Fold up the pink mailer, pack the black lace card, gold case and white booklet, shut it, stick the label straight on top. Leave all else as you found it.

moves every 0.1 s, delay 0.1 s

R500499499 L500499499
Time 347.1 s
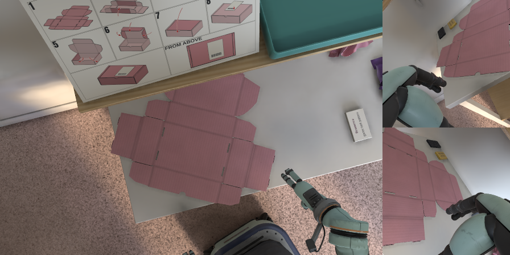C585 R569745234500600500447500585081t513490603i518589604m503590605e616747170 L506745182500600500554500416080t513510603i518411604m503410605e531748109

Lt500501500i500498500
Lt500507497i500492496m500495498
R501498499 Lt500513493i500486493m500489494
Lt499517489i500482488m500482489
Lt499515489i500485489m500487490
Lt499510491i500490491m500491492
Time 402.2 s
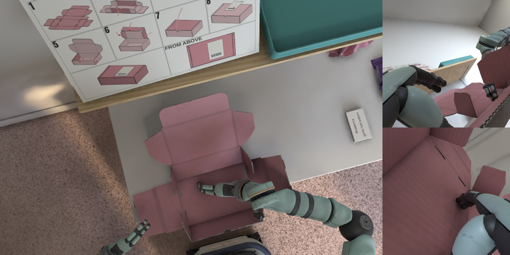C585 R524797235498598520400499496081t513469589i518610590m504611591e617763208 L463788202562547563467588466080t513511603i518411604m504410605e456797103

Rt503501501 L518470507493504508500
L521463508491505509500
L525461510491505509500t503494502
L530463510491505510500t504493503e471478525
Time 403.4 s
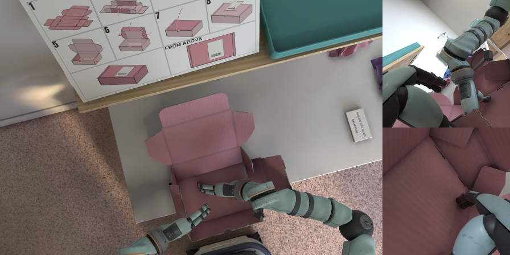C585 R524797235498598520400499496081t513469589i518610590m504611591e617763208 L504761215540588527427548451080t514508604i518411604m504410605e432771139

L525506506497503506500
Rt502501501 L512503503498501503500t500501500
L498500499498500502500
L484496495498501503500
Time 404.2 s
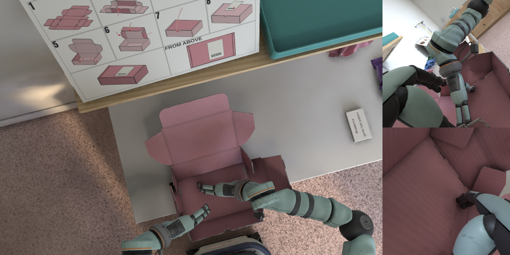C585 R524797235498598520400499496081t513469589i518610590m504611591e617763208 L498760214525596515418529451080t514510604i518411604m504410605e429759146

L476479498495501509500t499501500
L489489500
Rm500495504 L498497500499500501500
hold
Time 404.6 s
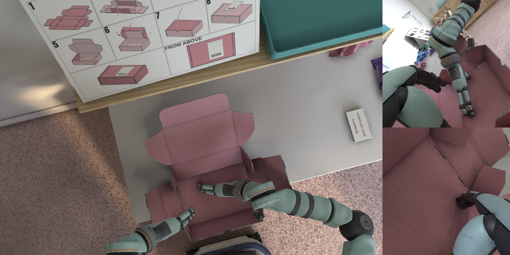C585 R524797235498598520400499496081t513469589i518610590m504611591e617763208 L489754212515598509415518451080t513511603i518411604m504410605e424747146

hold
L498493501499500502500t500496501i500505501m500506500
L495488502498500504500t500491501i500510501m500512500
L496492502t500488501i500510501m500513500
Rm501495503 L499497501t500486500i500512500m500513500
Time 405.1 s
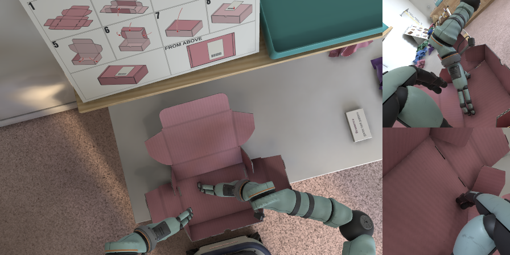C585 R524797235498598520400499496081t513469589i518610590m503611591e617763208 L488752213512599507414514451079t513507604i518416605m504416605e424743147

Lt500488500i500512500m500513500
Lt500487500i500512500m500512500
Lt500493500i500511500m500510500
Lt500494500i500505500m500505500
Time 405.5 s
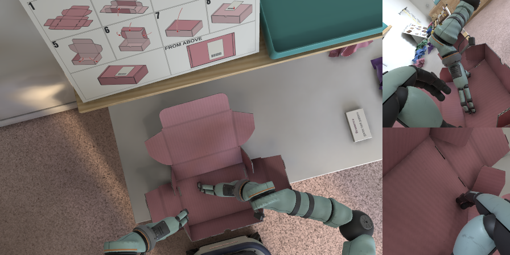C585 R524797235498598520400499496081t513469589i518610590m503611591e617763208 L488751213512599507414514451049t513492604i518430605m504432605e424743147

Lt500496500i500505500m500503500
Lt500496500
Lt500499500i500502500m500500501
Lt500490499i499507499m500504500
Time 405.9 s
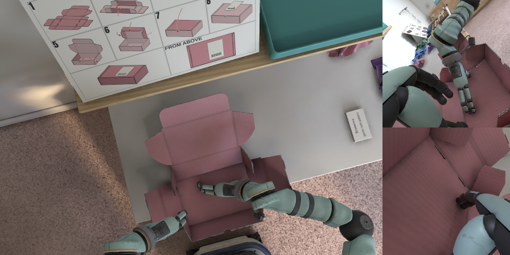C585 R524797235498598520400499496081t513469589i518610590m503611591e617763208 L488751213512599507414514451035t513485604i518437605m504437605e424743147

L501501503500501501500t500499500i500501500m499500500
L502503508499504502500t500499500i500499500
Rt503502503 L503508516497507503500m500499500e513505521
L504514525495510504500
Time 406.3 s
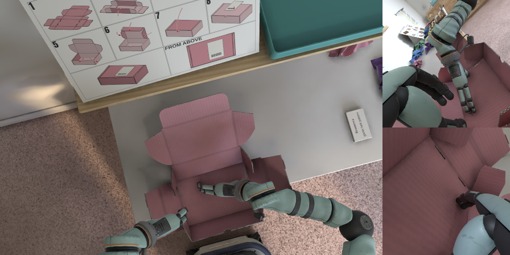C585 R524797235498598520400499496081t513469589i518610590m503611591e617763208 L488753215510599505412511454031t513483604i518439605m503438605e425743149

L502518532492511503500
Rt503502502i501499501 L498521537489509502500
L494524538487507500500
L492526536487506499500
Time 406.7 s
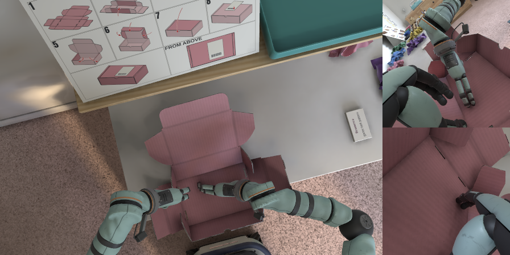C585 R524797235498598520400499496081t513469589i518610590m504611591e617763208 L488761230507599489406503467033t513483604i518438605m504438605e435743164

L493526528490504499500t500495500i500505500m500505500
Rm500495503 L495526518493502500500
L498523508i500505500m500505500
L500520501500500501500t500496500i500505500m500505500
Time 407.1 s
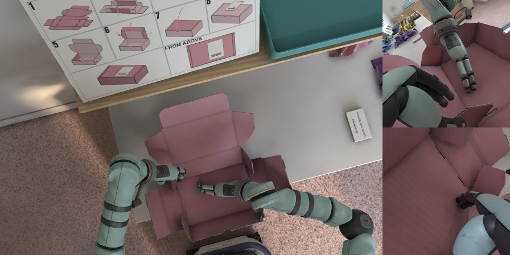C585 R524797235498598520400499496081t513469589i518610590m504611591e617763208 L485773240508596474404500472025t513480604i518442605m504442605e449742176

L501515498t500496500i500505500m500505500
L502508498i500505500m500505500
L501503498t500496500i500505500m500505500
L500501499t500496500i500505500m500505500
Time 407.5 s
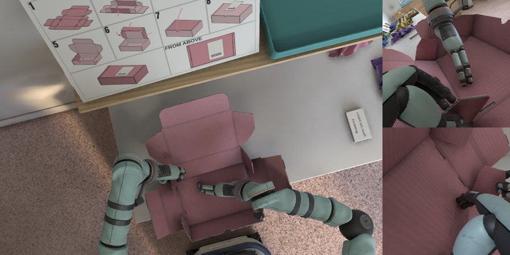C585 R524797235498598520400499496081t513469589i518610590m503611591e617763208 L486779239507596474404500472016t513476604i518447605m504447605e450745175

Lt500496500i500506500m500505500
Lt499496500i500506500m500505500
Lt499496500i500506500m500505500
Lt500496500i500506500m500505500
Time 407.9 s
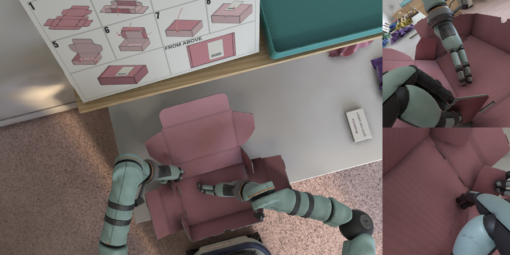C585 R524797235498598520400499496081t513469589i518610590m503611591e617763208 L486779239507596474404499472005t513471604i518453606m504453605e450746175

Ri501498502 Lt500495500m500505500
Lt501494498i499506498m500502499
Lt502479491i498514493m500507496
Ri501498501 Lt505466480i498521487m501511492
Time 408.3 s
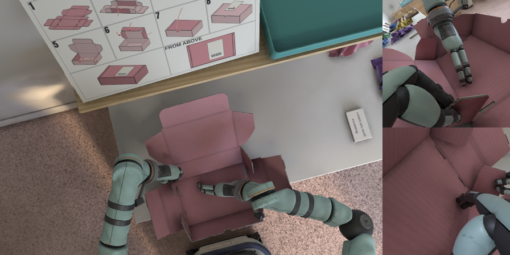C585 R524797235498598520400499496081t513469589i518610590m503611591e617763208 L486779239507596474404499472000t513470605i518459605m504456606e450746175

Lt506462476i497522486m501512492
Lt506461475i496522486m502514492
Lt507462476i497524485
Li497525485
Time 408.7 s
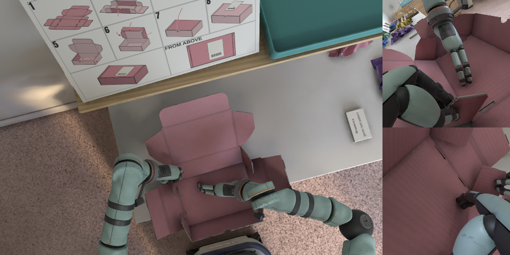C585 R524797235498598519400499496081t513469589i518610590m503611591e617763208 L486779239507596474404500472000t512468604i518459605m503457605e450746175

R500506502 L500498500502500501500
R499506506 L500498501505500501500
R498506512i500498501 L500498503509500502500
R496506517t500502502 L500498506513500504500
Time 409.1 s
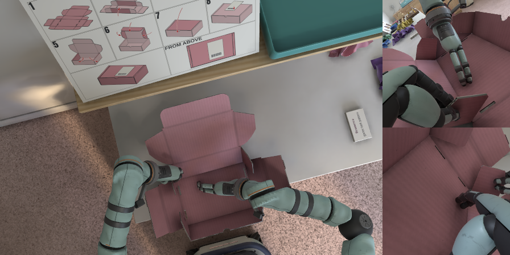C585 R524797236498598519400499496081t516468589i519610590m504610591e616763208 L486779240506598480404500472000t512467604i518459605m503457605e449746174

R495506521t498502502 L500499508516500505500
R495506523t496503502 L500500508518500505500
R495506524t495503502i498499502 L499501508518500505500
R496506523t494503502i498499501 L499502508518500505500
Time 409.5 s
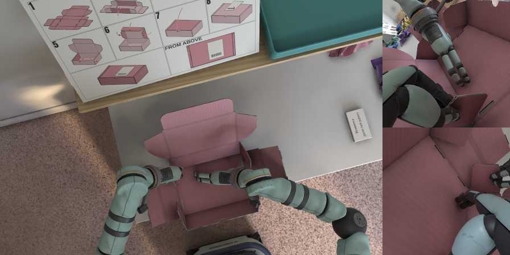C585 R521797245498598519400499496081t517468588i519610590m505610591e612762210 L485779244498600505404500472000t512468604i518459605m503458605e445750170

R497506519m498495503 L500504505518499505500
R498506514i498498501 L502505501517497506500
R499505509t496503502m498495503 L503506497516496506500
L504507494515495505500
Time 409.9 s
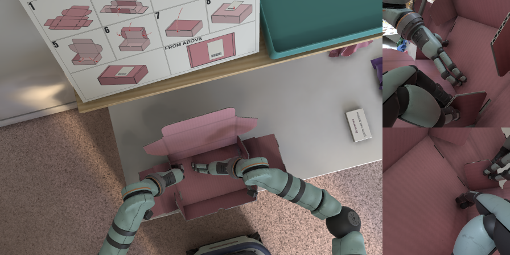C585 R519797251498598519400499496081t514468588i518610590m504610591e607760211 L485781246489594531405499469000t513468604i518459605m503458605e442756164

R501505503t497503503 L504506493513496505500
Rt498503503m498496503 L504506493511497504500
R501505502t499503503 L503506495509498502500
L502505496507500502500
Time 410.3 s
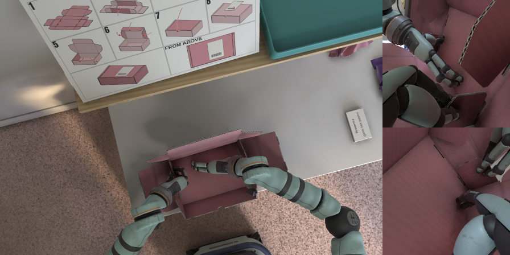C585 R519797252498598519400499496081t513469588i518610590m503610591e606760211 L487783244480586548407499463000t513468604i518459605m503458605e439763157

L500506497505502502500
L499507498502504501500
Rt500503503m501496503 L498508499500504500500
L498509500499503500500
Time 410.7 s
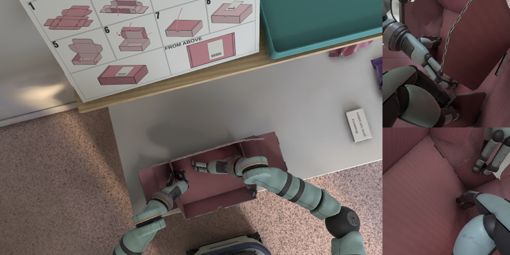C585 R519797252498598520400499496081t513469588i518610590m502610591e606760211 L487784243481582555406500467000t512467604i518459605m503458605e438766153

L498509500499502500500
Rm502496502 Li497527483
Rt501503502
hold
Rt500503504i499498502m502496503
R501500501t500507507i500493506m502492506
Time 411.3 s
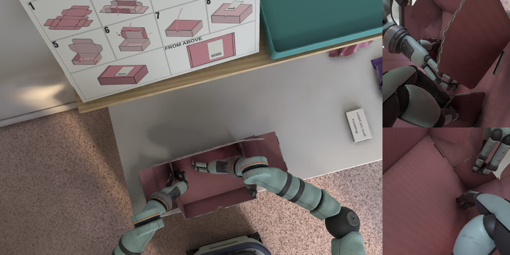C585 R519797252498598520400499496081t513469588i518610589m502610591e606760211 L487784243482581556405501469000t512467604i517459605m503458605e438767153

R501492500t500511510i500488510m502488510
R502478498499502501500t499512509i500487510m501487509
R503464494499503502500i500486509m500488508
R504457491499506504500t500505503i500485508m500487507
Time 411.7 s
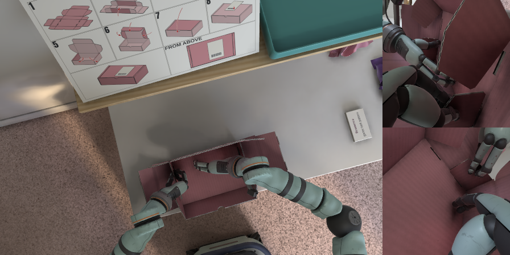C585 R520793252498598519400499498081t513477597i518601598m504601599e607758212 L487784243482581556405501469000t512467604i517459605m503458605e438767153

R506456491499511507500t500503501i500485505m500488504 L498508501
R506457491498514509500t500504502i500487503m500488502
R506459491497514510500t500506503i500491501m500489501
R505462493498515509500t500508504i500490500m500487500
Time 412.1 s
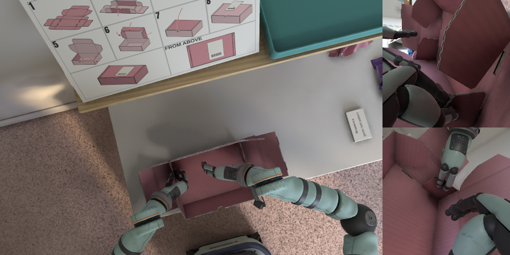C585 R522774248492598518401489513081t513483600i518584605m504587605e615752214 L487784243482581556405501469000t512467604i518459605m503458605e438767153

R503464495498516508500t500507503i500487500m500487500
R501465497498516508500t500510502i500488500m500488500 L498508500
R501466498499517508500t500511501i500488500m500488500
R501466498499517507500t500510501i500490500m500488500e498489503
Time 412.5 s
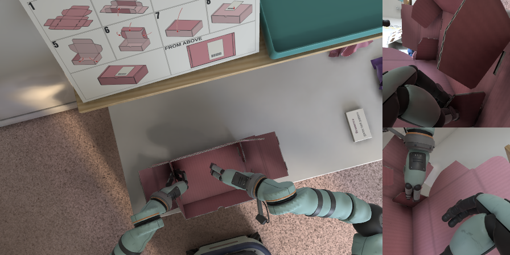C585 R523758245483597519410477536067t513492604i517570605m504572605e619746215 L487784243482581556405501469000t512467604i518459605m503458605e438767152

R500466498499517507500t500512500i500495500m500495500
R499467500499517507500t500513500i500496500m500495500
R498467502499517507500t500512500
R497469507500517505500t500512500
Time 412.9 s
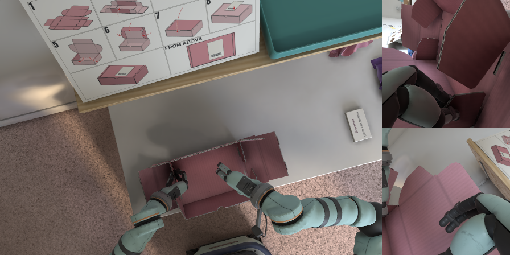C585 R524743245478595523425468559044t513505605i517562605m504562605e618739216 L487784243482581556405501469000t512467604i518459605m503458605e438766152

R495472513502518504500t500503500i500497500
R492474518503518503500t501518497i500487497m500493498
R491475521503518503500t500502500i500499500m500499500
R491480521503516502500t500504500i500496500m500496500
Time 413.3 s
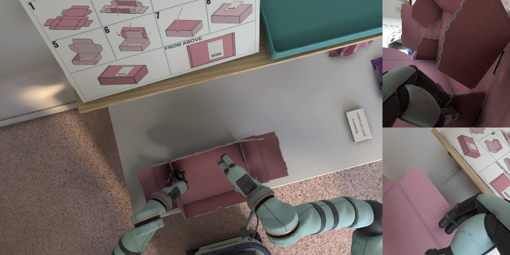C585 R522730250478593531446462575030t513516604i517557605m504559605e611730219 L487784243482581556405501469000t512467604i518459605m503458605e438766152

R492487520503513501500t500501501i500500501m500497501
R493497517501509500500
R494507513499505500500t500504500i500496500m500496500
R496512509499502500500t500505500i500496500m500495500
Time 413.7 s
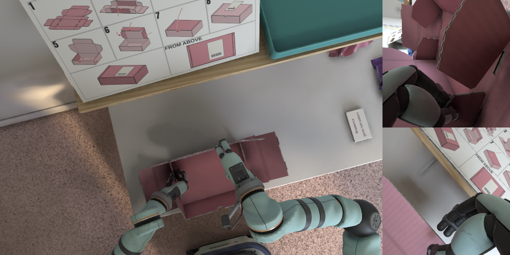C585 R518724259483591537463459584020t513521604i517553605m504554605e602726219 L487784243482581556405501469000t512467604i518459605m503458605e438766152

R497513507t500505500m500495500
R498511505i500496500m500495500
R498509504t500504500i500496500m500495500
R499505502t500505500i500496500m500495500
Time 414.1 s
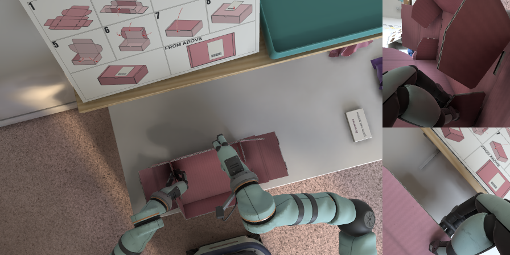C585 R517729262484592537465460585010t513526604i517549605m504549605e600728219 L487784243482581556405501469000t512467604i518459605m503458605e438766152

R499502501i500496500m500495500
Rt499505500i500495500m500495500
Rt500503499m500499499
Rt502518493i499489495m500495497
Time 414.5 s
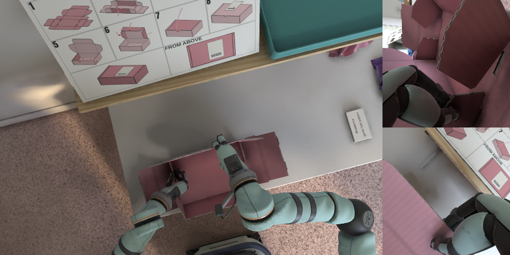C585 R517731263484592537465460585002t513530605i518545606m504544606e600729219 L487784243482581556405501469000t512467604i518459605m503458605e438766152

Rt504532483i498481489m500491494
Rt506537476i498477485m501489493
Rt505535478m501489493
R500499500t505535478i498476485m503487493
